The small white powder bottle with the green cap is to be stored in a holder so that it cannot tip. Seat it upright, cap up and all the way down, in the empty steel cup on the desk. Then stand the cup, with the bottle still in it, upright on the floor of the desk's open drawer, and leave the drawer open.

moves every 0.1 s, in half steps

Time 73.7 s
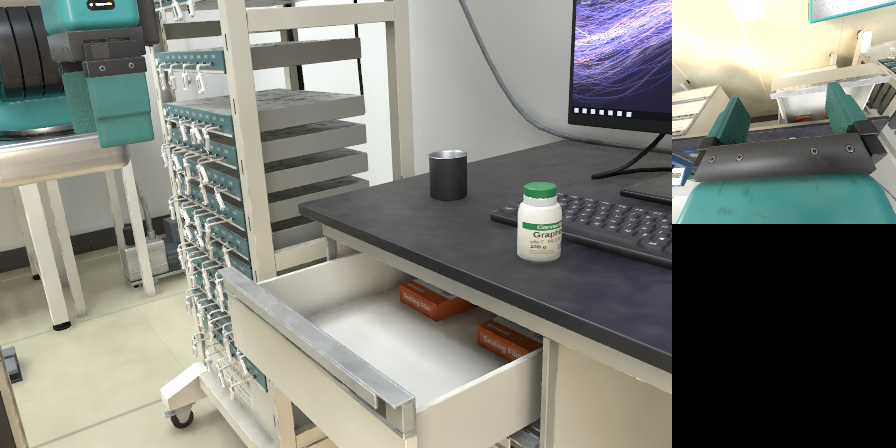C518 R452520371500600500446500584094e420418420

hold
R514502507
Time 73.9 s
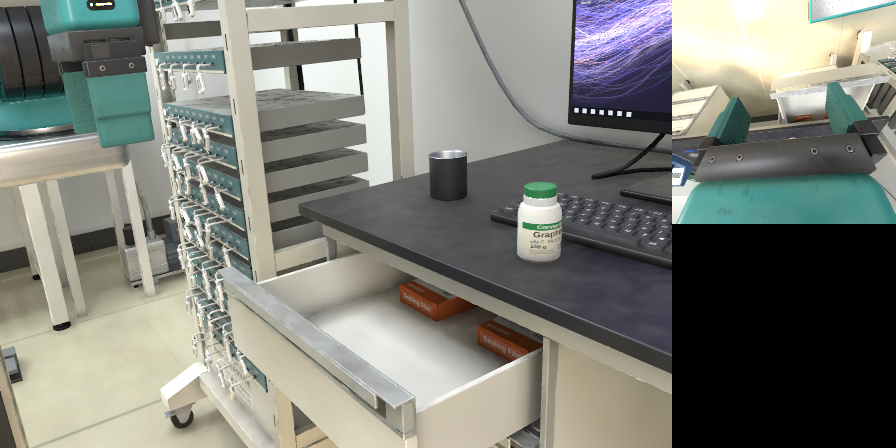C518 R452520371500600500446500584094e420418420

R539504518
R566508533
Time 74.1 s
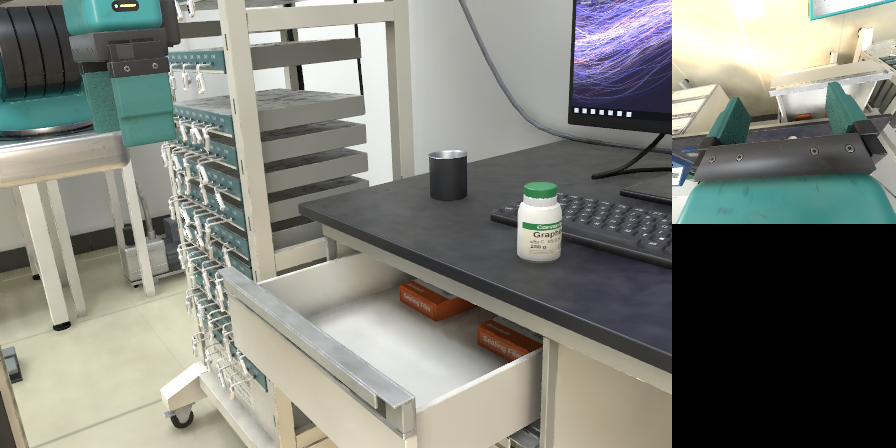C518 R457520374500600500446500584094e421418420

R587510545
R599512550
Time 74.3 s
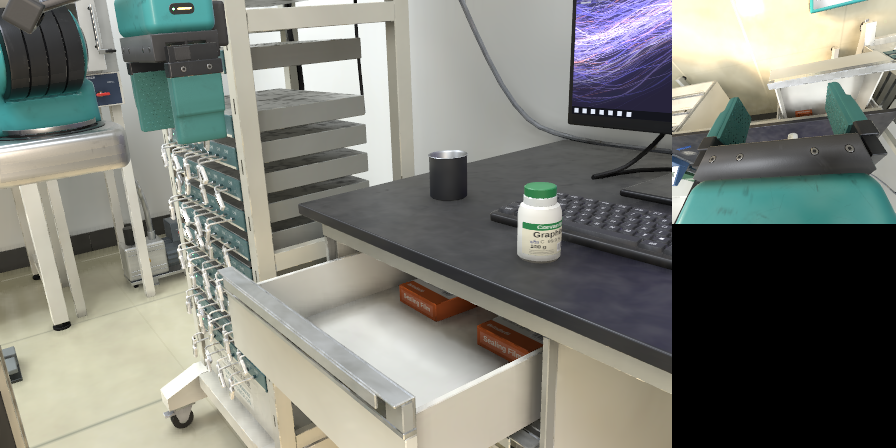C518 R467522379500600500446500584094e425419420

R601514552
R601514550
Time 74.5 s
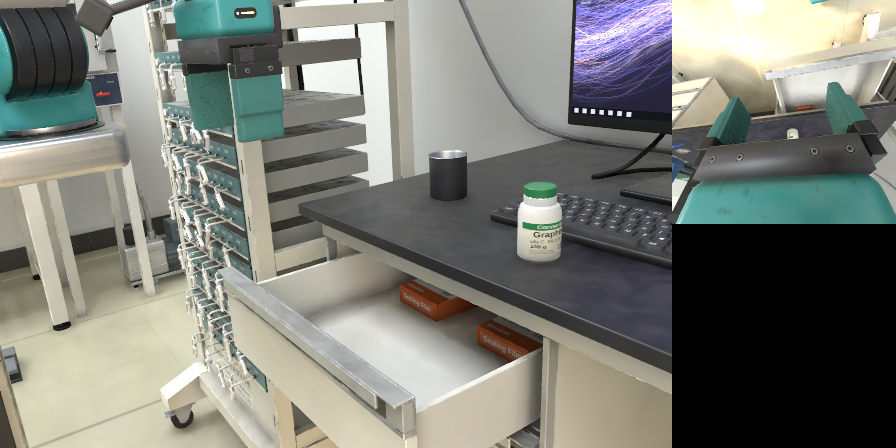C518 R478523384500600500446500584094e431421420

R603512552500500500494
R603512554
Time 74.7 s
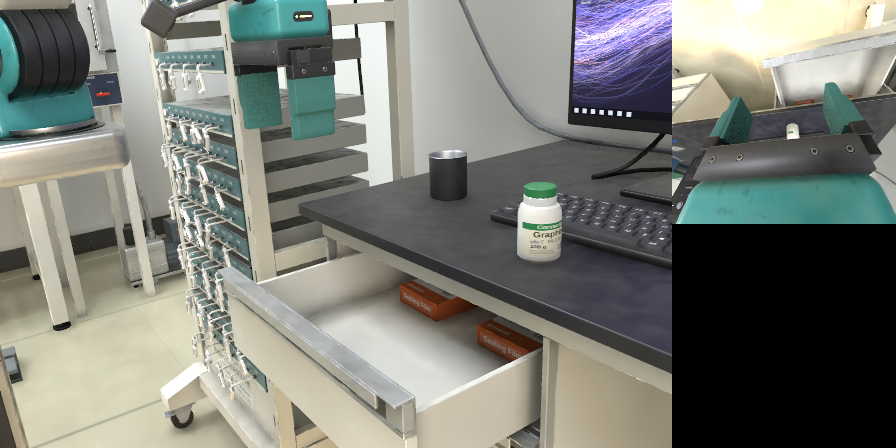C518 R489524390499600500446500584088e437423421

R603512554500500498495
R601512550
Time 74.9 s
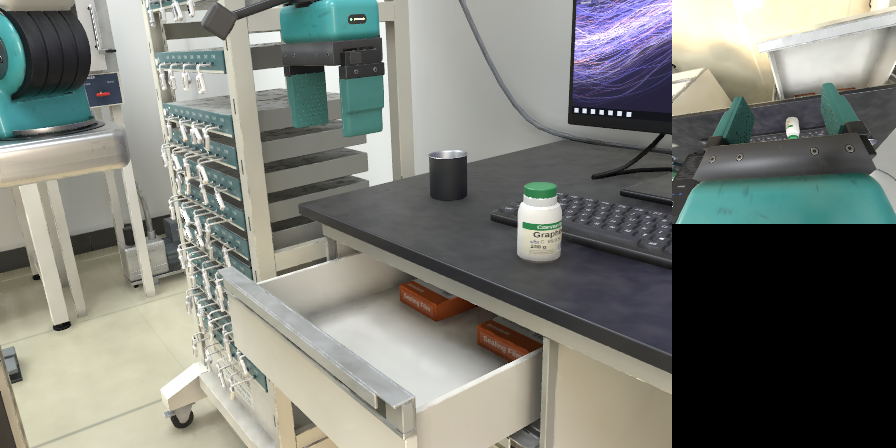C518 R500526395500600499446500584084e444426422

R601512550502500498496
R601514552
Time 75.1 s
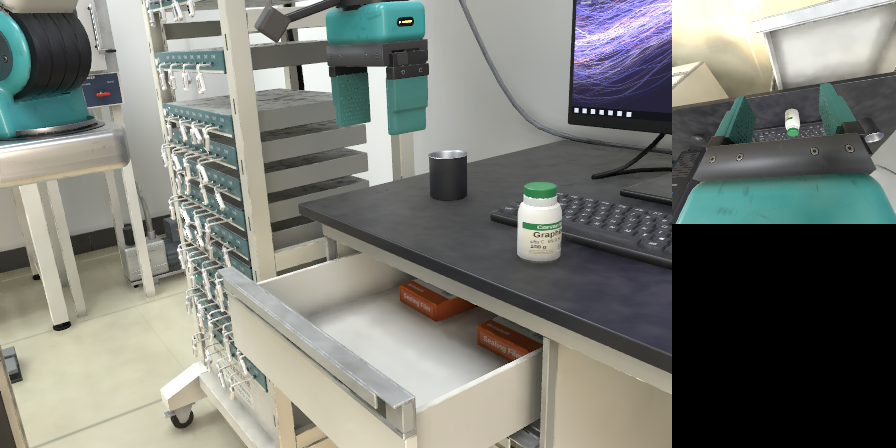C518 R510527401500600500446500584080e451429423

R601514550500500500496
R603514550
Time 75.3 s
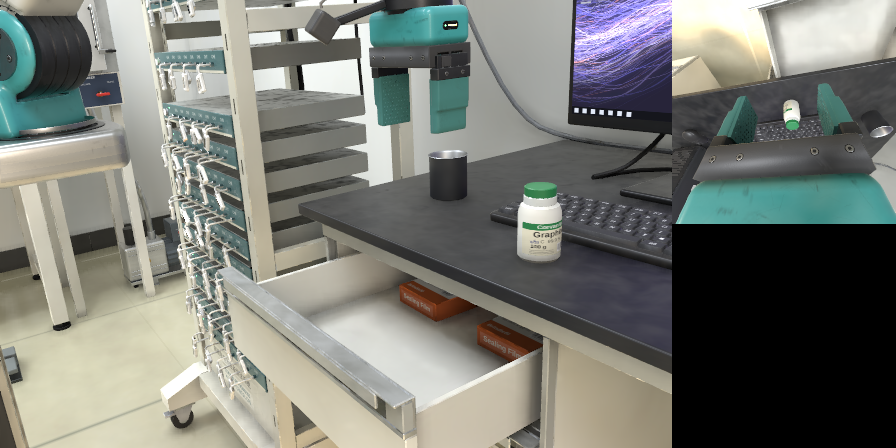C518 R521529406499600500447500585076e458434425

R599514550500500500496
R599516550
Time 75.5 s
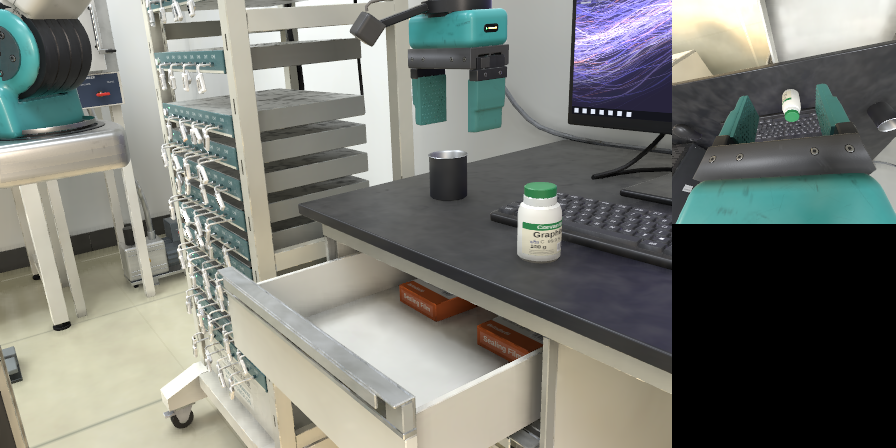C518 R529530410499600500447500585072e465440427

R601520550
R598528548
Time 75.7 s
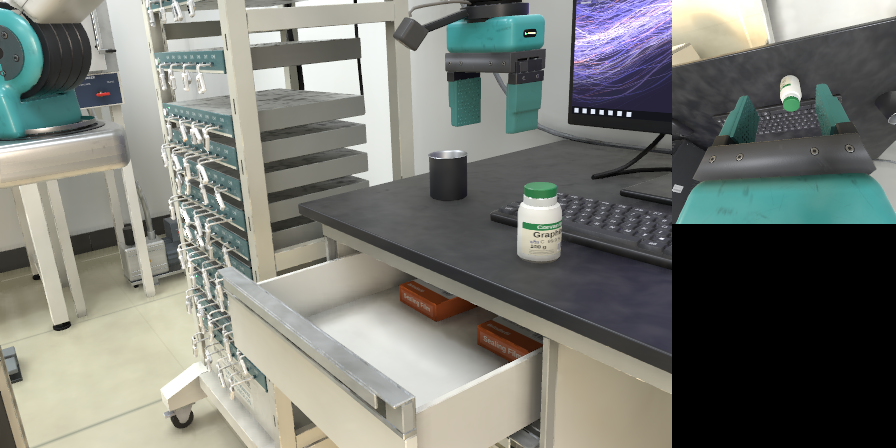C518 R543532417499600500447500585072e472447429

R592536546
R569540534
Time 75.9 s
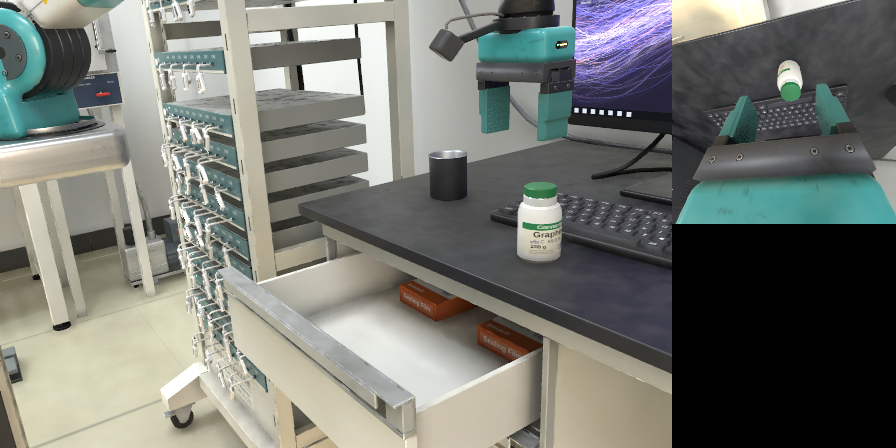C518 R552536422499600500447500584072e479456431

R543542521
R520530508
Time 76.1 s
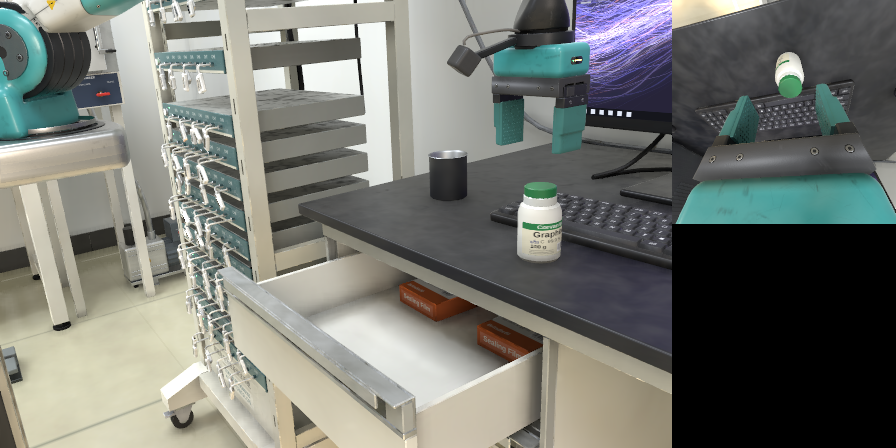C518 R555540423499600500447500584072e483463433

hold
hold
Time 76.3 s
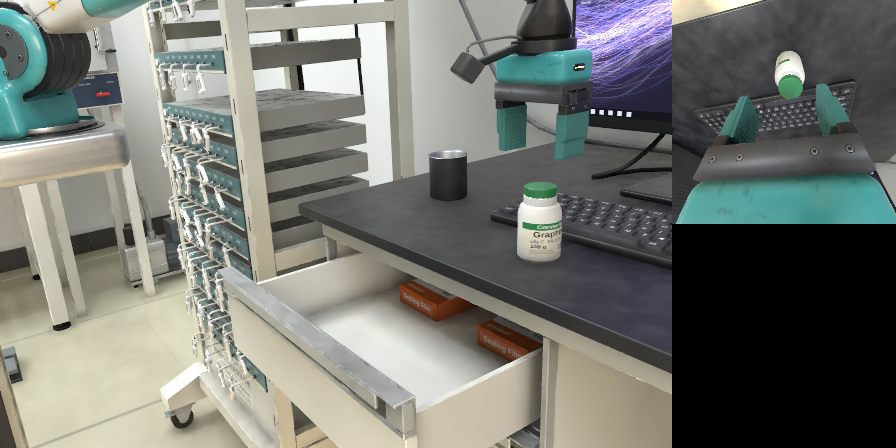C518 R556541424499600500446500584072e484465433

hold
hold
R500500500
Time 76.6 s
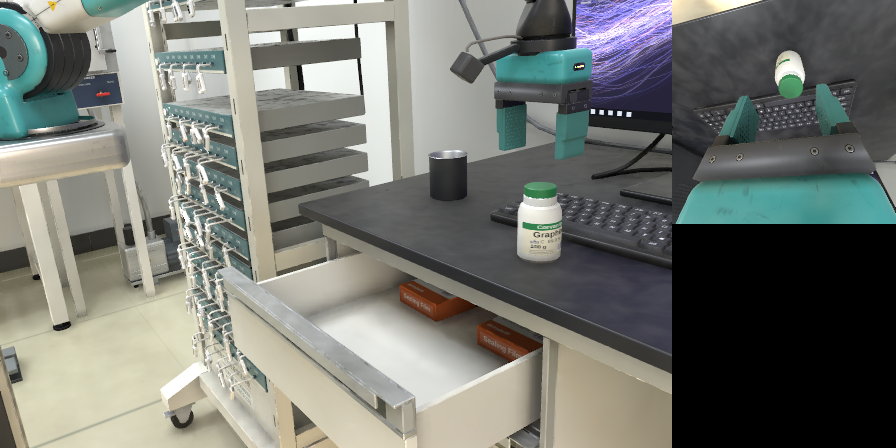C518 R556541423499600500446500584072e483464433

R500504502
R504520509
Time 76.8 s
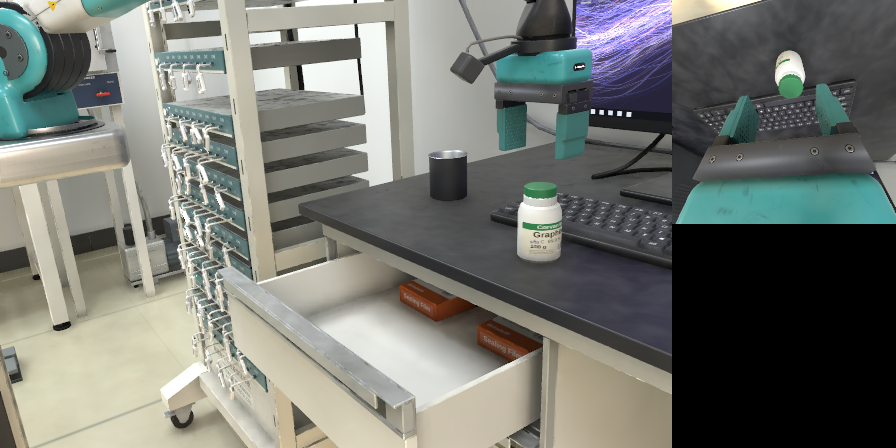C518 R556542424500600500446500584072e484465433

R505536515
R505550515
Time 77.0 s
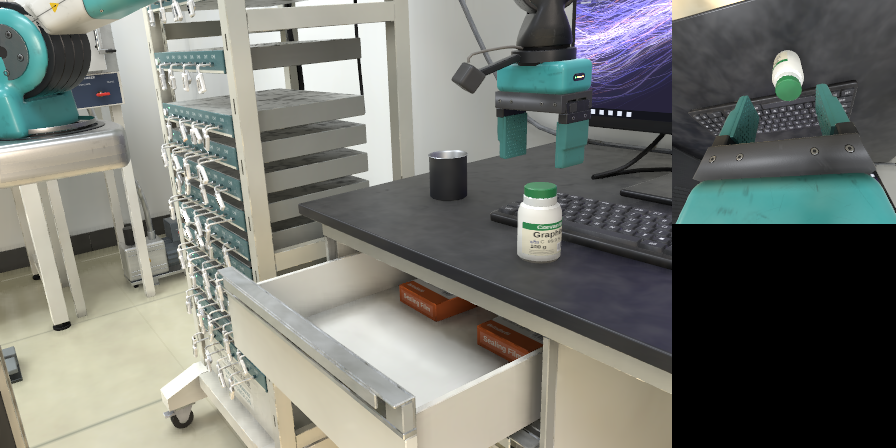C518 R557546425499600500446500584072e485467433

R504552511
R504546507
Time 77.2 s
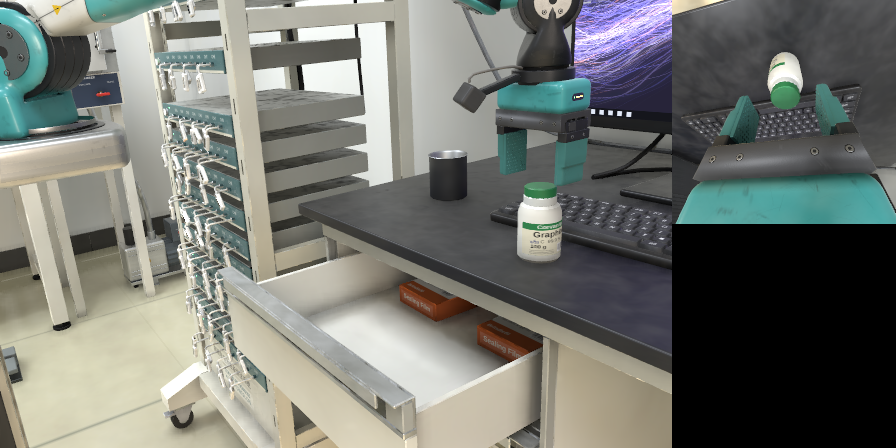C518 R557551426499600500446500584072e486470434

R500530502500500498488
R500520500
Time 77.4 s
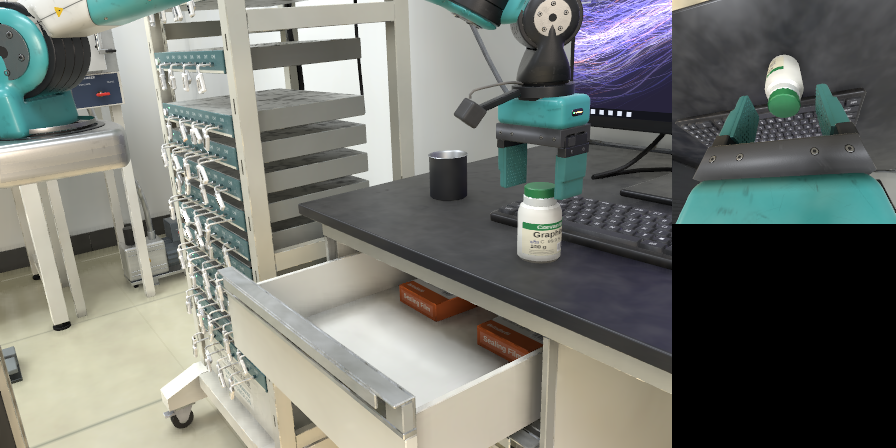C518 R557555427500600500446500584072e487472434

R500510500
hold
